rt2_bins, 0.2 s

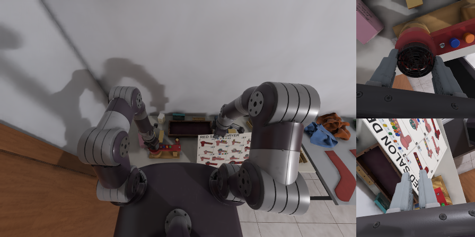R 325 -221 1092, 1 0 -100, -96 28 -1, 15. L 326 171 931, 1 0 -100, -51 -86 0, 57. Base. Head 0 56. Camera 12 0 1728, 56 0 -83, 0 -100 0

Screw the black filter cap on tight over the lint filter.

0 128 128 128 128 128 128 215 128 128 123 128 128 128 115 128 128 128 128 128
